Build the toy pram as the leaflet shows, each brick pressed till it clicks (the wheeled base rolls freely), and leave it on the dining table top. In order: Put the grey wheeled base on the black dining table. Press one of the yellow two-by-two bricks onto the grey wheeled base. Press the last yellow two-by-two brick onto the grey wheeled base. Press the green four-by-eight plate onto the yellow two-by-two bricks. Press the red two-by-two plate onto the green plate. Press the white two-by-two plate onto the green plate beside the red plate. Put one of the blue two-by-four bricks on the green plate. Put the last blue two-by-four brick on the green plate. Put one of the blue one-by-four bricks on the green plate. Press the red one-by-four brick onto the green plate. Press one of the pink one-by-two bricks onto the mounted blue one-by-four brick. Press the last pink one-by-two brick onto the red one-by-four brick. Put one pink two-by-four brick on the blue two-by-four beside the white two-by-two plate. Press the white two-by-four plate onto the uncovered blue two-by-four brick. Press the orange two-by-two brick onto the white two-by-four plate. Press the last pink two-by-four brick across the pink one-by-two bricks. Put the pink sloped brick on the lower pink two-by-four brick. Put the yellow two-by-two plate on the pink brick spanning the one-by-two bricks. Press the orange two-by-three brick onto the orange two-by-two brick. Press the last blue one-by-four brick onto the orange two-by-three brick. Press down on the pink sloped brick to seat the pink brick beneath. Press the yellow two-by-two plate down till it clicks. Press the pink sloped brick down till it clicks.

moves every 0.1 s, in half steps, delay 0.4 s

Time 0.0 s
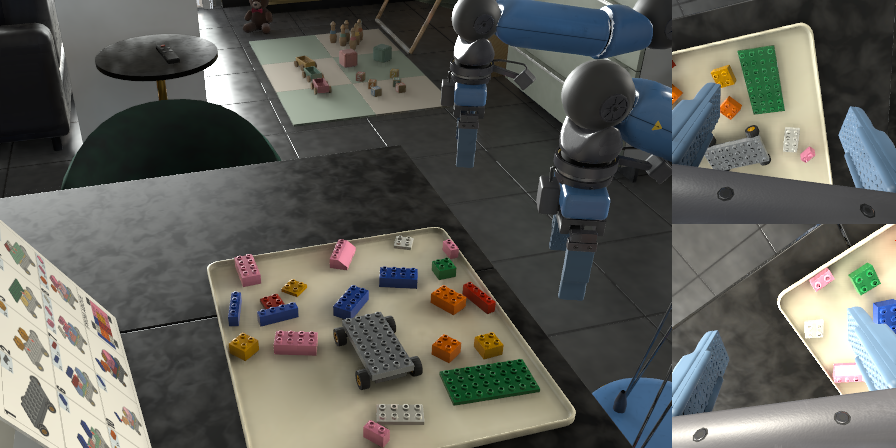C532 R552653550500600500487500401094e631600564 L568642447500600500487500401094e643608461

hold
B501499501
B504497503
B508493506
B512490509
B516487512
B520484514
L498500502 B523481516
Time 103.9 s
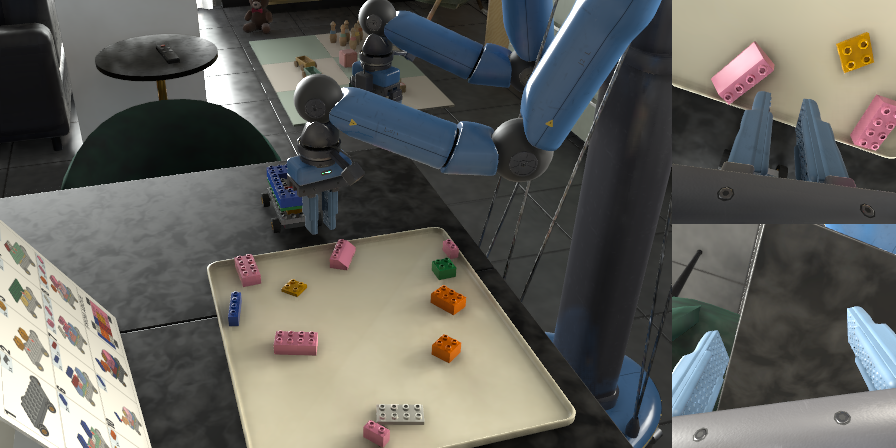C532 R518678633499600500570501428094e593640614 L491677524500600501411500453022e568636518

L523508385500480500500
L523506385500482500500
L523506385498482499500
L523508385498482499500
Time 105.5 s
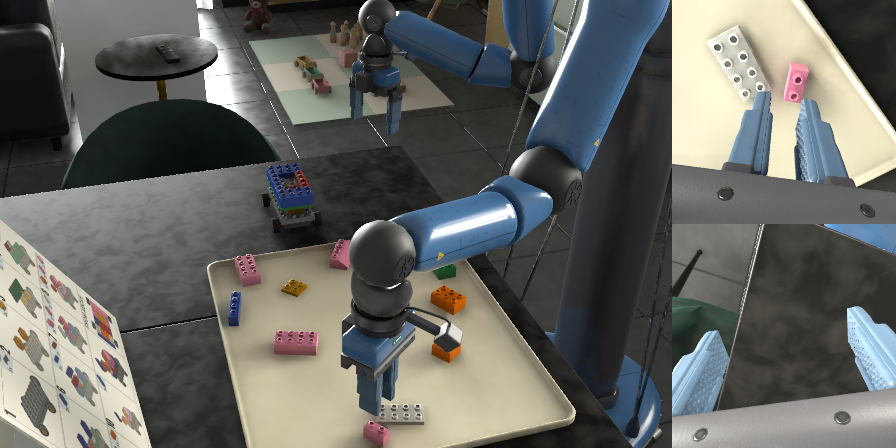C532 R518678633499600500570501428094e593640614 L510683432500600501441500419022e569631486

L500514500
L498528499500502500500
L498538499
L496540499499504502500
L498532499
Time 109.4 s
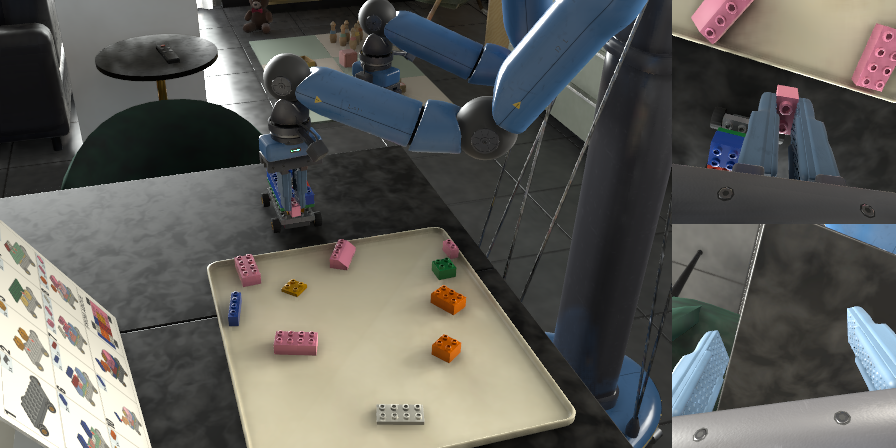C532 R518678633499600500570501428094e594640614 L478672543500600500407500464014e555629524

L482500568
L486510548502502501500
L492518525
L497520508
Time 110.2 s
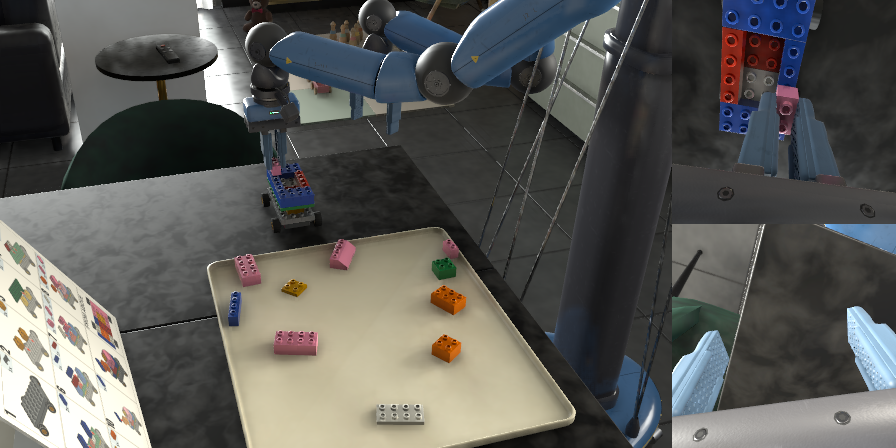C532 R518678633499600500570501428094e594640614 L469672575501600500404501473014e541614542

L500506500500498500500
L500506500
L500508500
L500510500
L503510499
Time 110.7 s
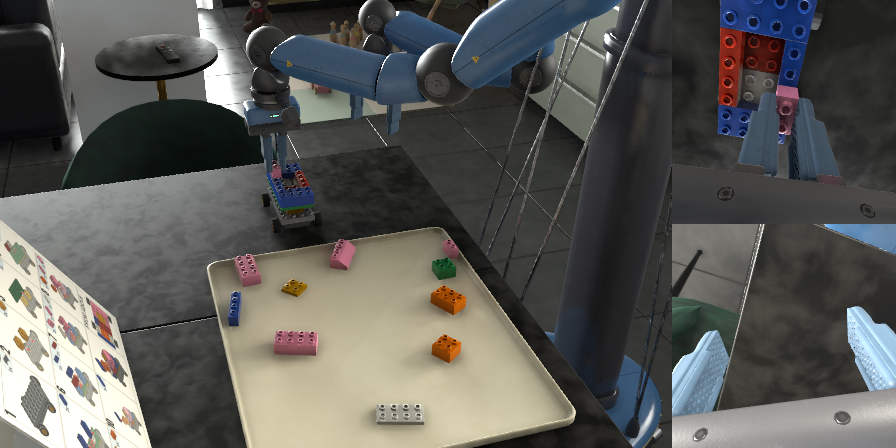C532 R518678633499600500570501428094e594640614 L469674575500600500404500473014e541614542

L503514499
L503514499
hold
hold
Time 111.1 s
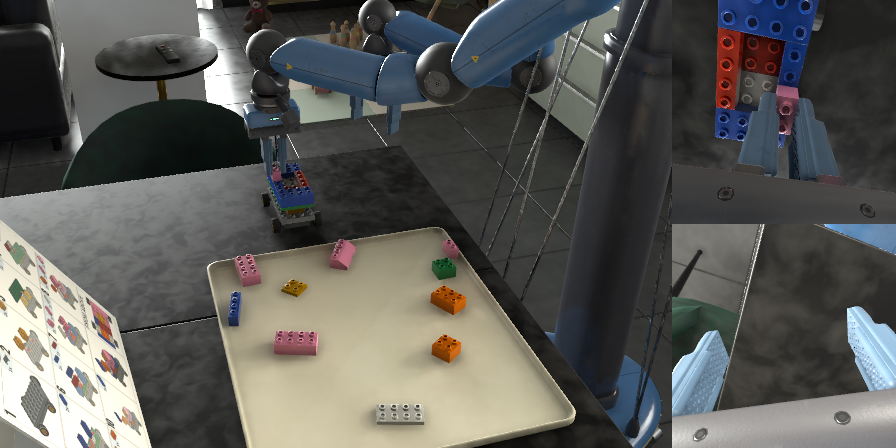C532 R518678633499600500570501428094e593640614 L469675575500600500404500473014e541614542

L503506499
L503502499
hold
hold
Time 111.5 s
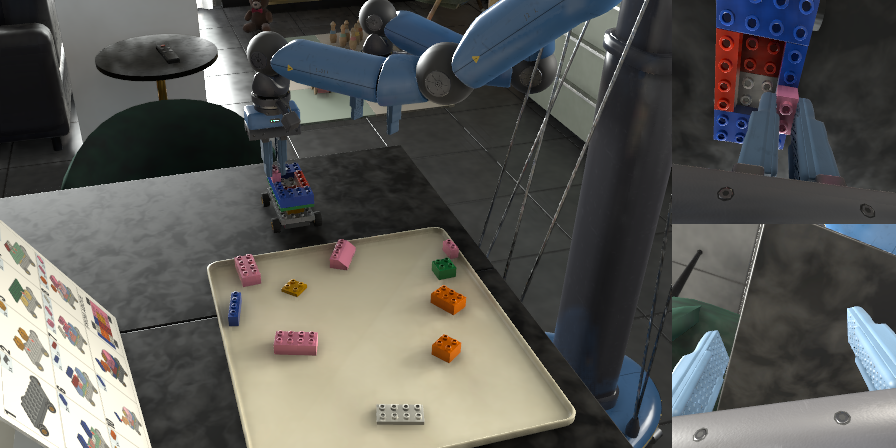C532 R518678633499600500570501428094e594640614 L468676575500600500404500472014e541614542

L502500501
hold
L502500501500500500510
hold
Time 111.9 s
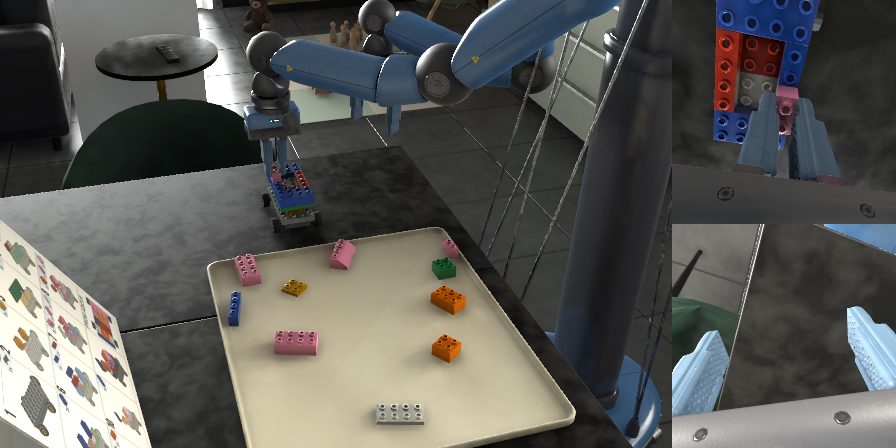C532 R518678633499600500570501428094e594640614 L468676575500600500404500473014e541614542

hold
hold
hold
hold
hold
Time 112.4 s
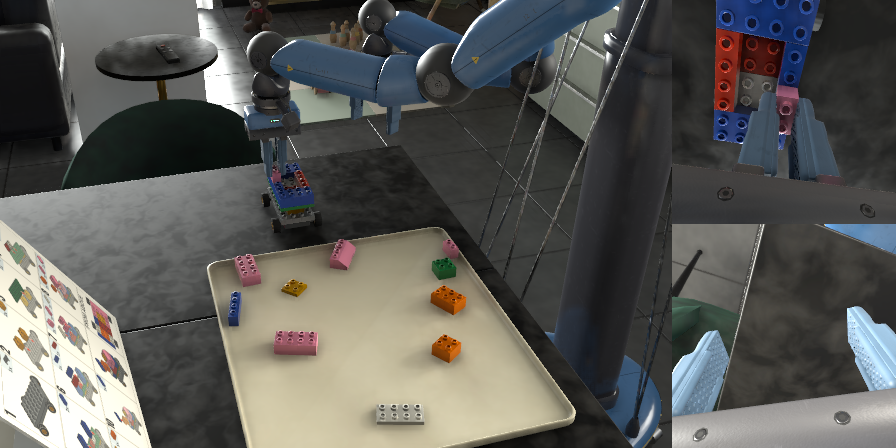C532 R518678633499600500570501428094e593640614 L468676575500600500404500473014e541614542

hold
L500486500
L503470499
L515466492
L533472483500500500494
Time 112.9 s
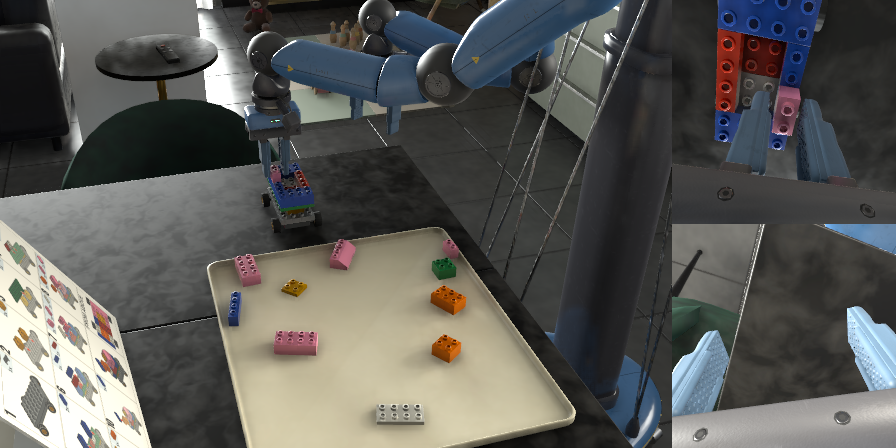C532 R518678633499600500570501428094e594640614 L469676575500600500404500473024e541614542

L560490471
L582508462
L597520454
L600520453
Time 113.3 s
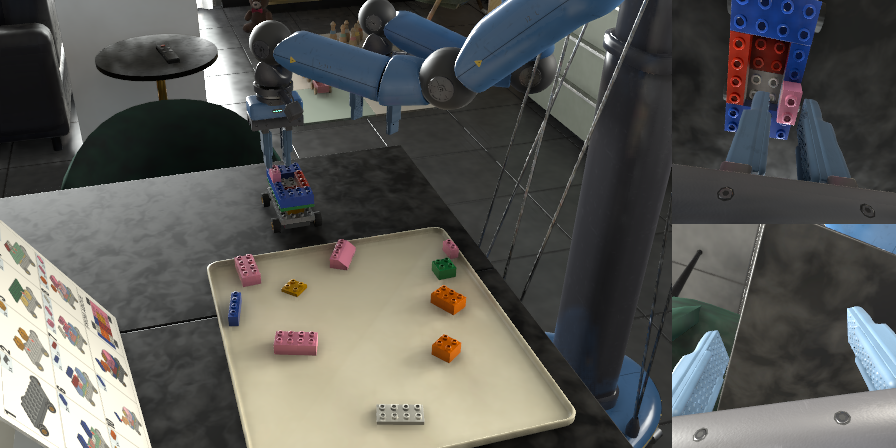C532 R518678633499600500570501428094e593640614 L471670574500600500404500473024e543616541

L602520452
L602522454499498497500
L600522453500498500500
L600520453
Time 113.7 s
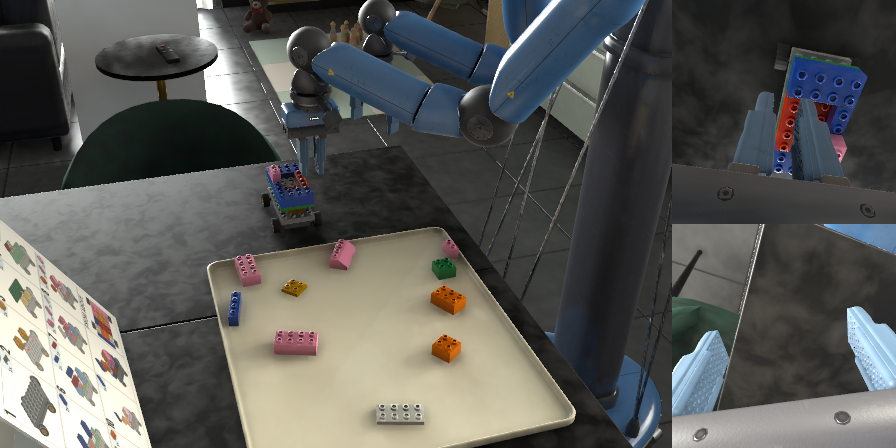C532 R518678633499600500570501428094e593640614 L489671565499600500404499473018e558629534

L600520453
L602520454499498497500
L600520453
L595520454
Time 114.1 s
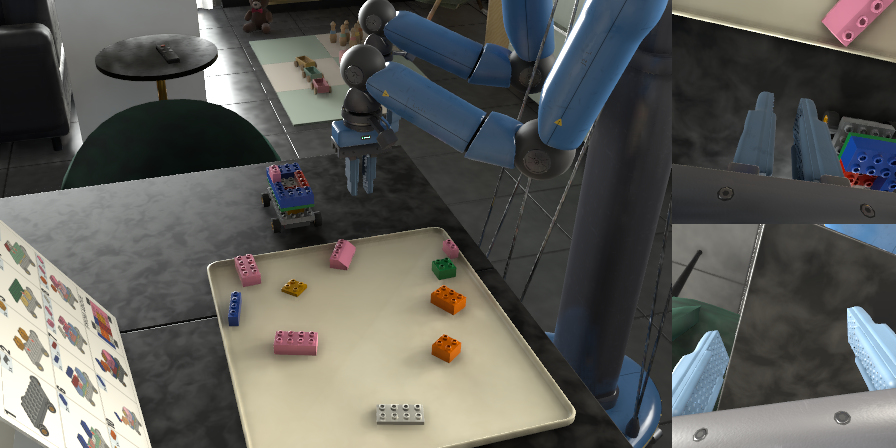C532 R518678633499600500570501428094e593640614 L511676555499600501404499472018e579639525

L585518459
L572514467
L552510477
L535508484
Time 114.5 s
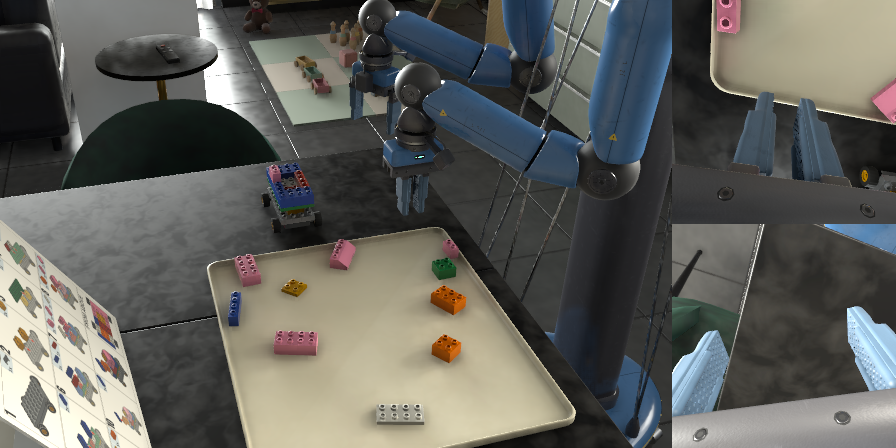C532 R518678633499600500570501428094e593640614 L533680545499600500404499471018e601642515

L517504493
L505500497
hold
hold
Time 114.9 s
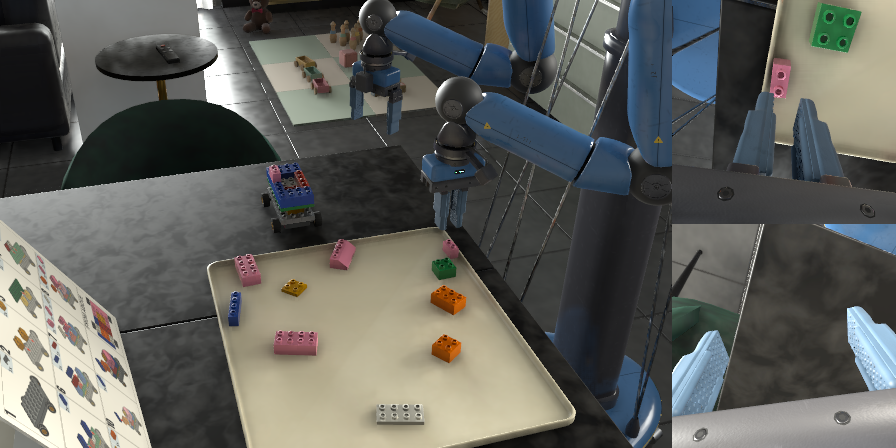C532 R518678633499600500570501428094e593640614 L547683538499600500404500471018e618640507

L500500500500500500504
hold
L500502500
L500514500501498498500
L498526499499496497500
L498536499498496499500
L498540499500496500500
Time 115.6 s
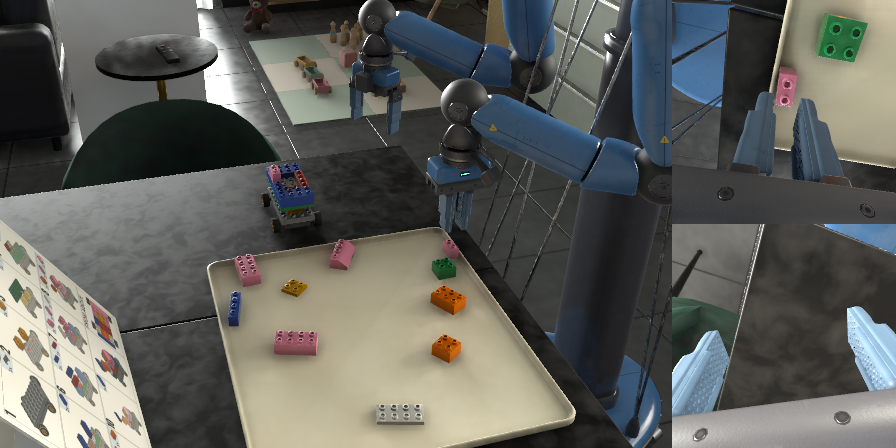C532 R518678633499600500570501428094e593640614 L548683538500600500404500471018e621640506

L499534497
L501522498500498500478
L502512501
L500506500
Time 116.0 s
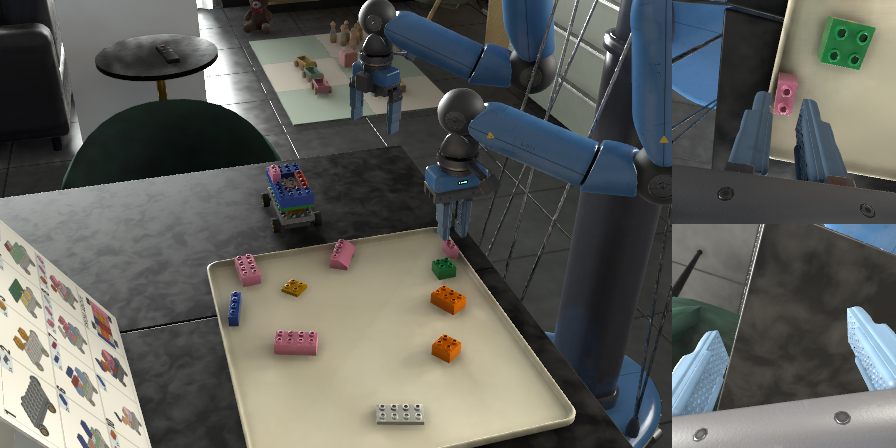C532 R518678633499600500570501428094e594640614 L548688537501600500405501469022e620640506

L500502500
hold
hold
hold
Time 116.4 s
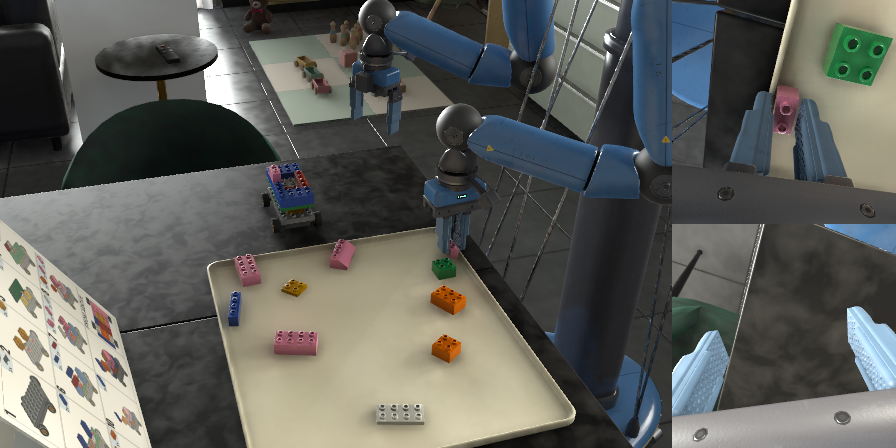C532 R518678633499600500570501428094e593640614 L548694537501600500406501467015e621640506

hold
L500486500
L495470503
L481460513
L463460522500502500500
L442468536
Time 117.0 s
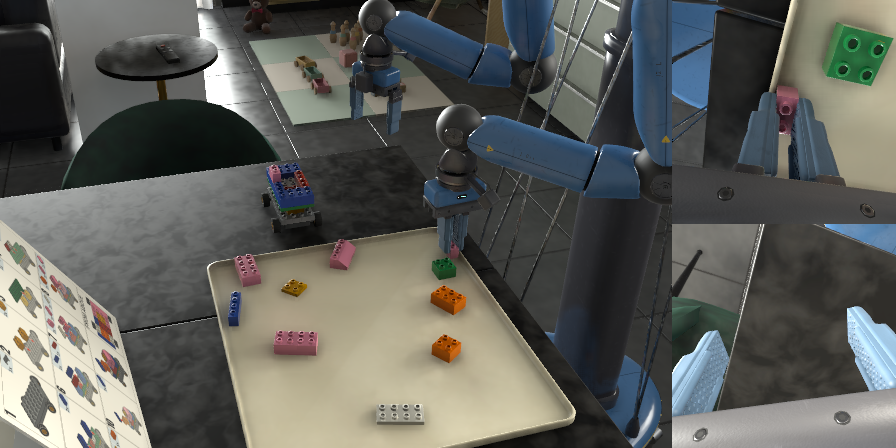C532 R518678633499600500570501428094e594640614 L548694537501600500406501467014e621640506

L424476546500502500500
L411478553
L406476555502502501500
L405476557502504501500
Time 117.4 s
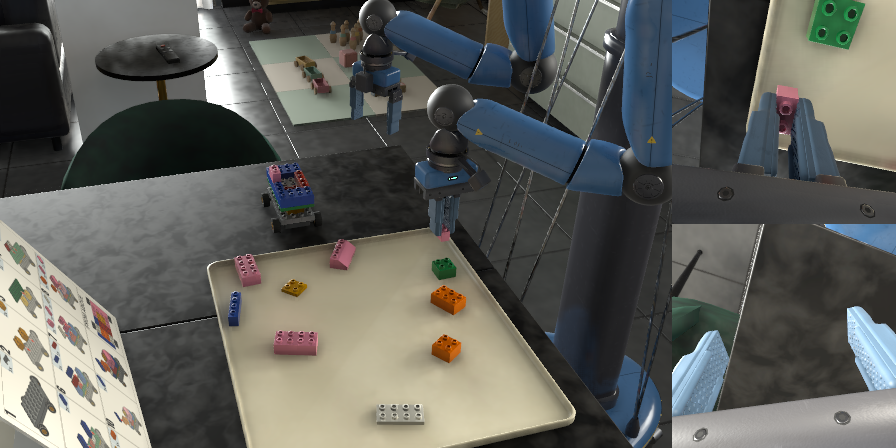C532 R518678633499600500570501428094e594640614 L542685541501600500405500468014e616641508

L407476558
L405476557499502502500
L405476557499504502500
L405476557
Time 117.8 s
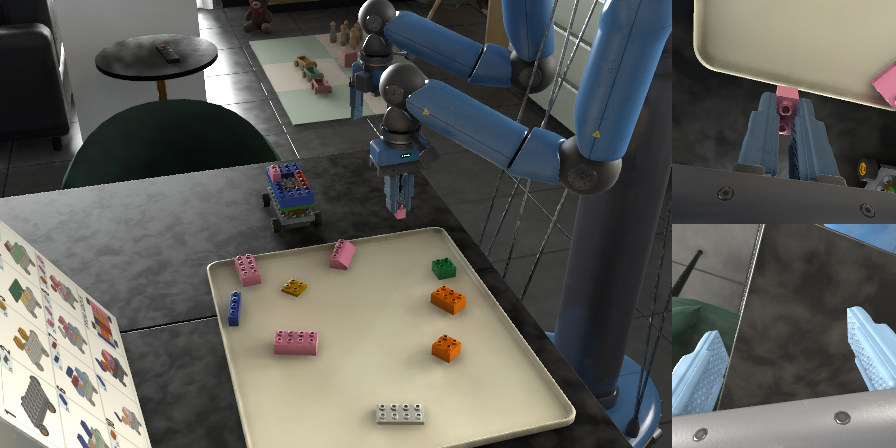C532 R518678633499600500570501428094e594640614 L523681552501600500405501469014e595642518

L410476555501502503500
L419480549
L429482542502502501500
L443488534
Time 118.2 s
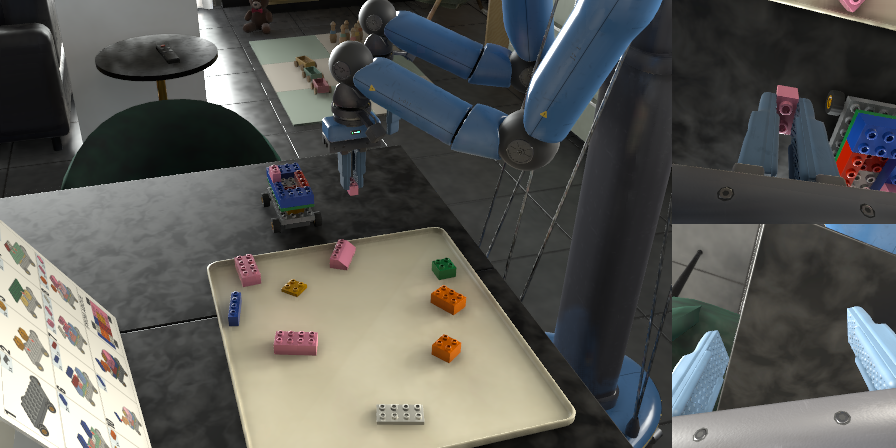C532 R518678633499600500570501428094e594640614 L502676565501600499404501472014e573637529

L458496526
L477506513
L490512505
L498510499
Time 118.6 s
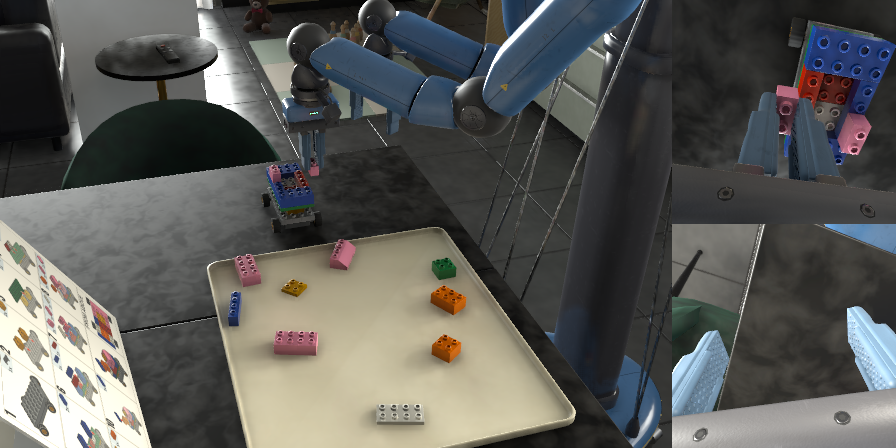C532 R518678633499600500570501428094e594640614 L485671575501600500404501473014e556626538

hold
hold
L502500501
hold
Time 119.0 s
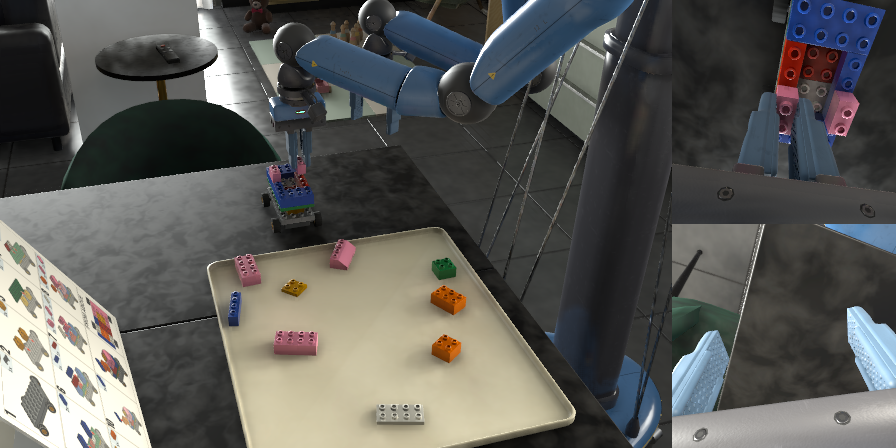C532 R518678633499600500570501428094e594640614 L480673578500600500404500473014e550622541

hold
L500502500
L500506500
L500508500
L500508500
L500510500
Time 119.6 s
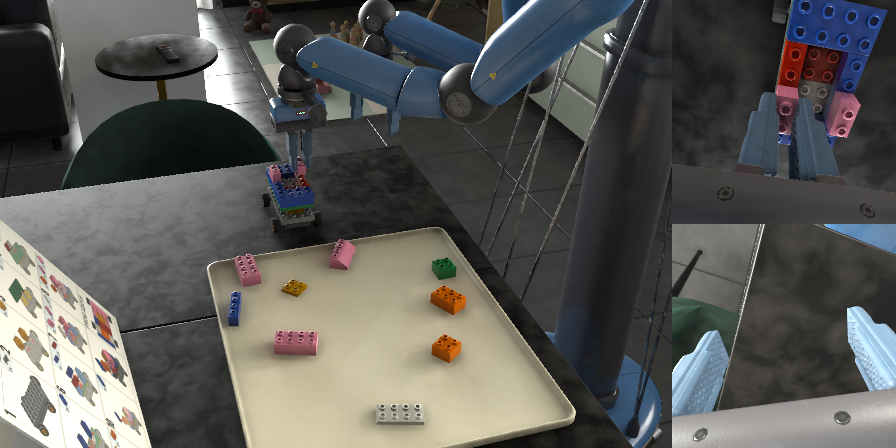C532 R518678633499600500570501428094e593640614 L480673578500600500404500473014e551622541

L500514500
L503516499
L503520497
hold
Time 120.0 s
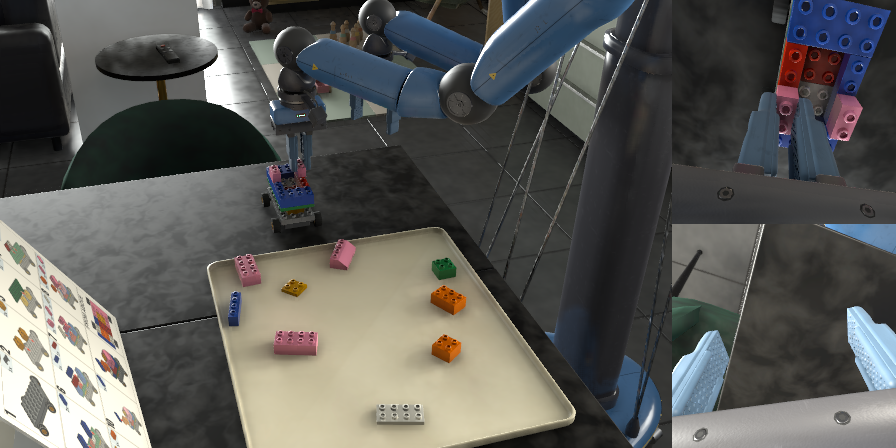C532 R518678633499600500570501428094e593640614 L480675578500600500404500473014e551622541

hold
L501516498
L501512498
L501510498
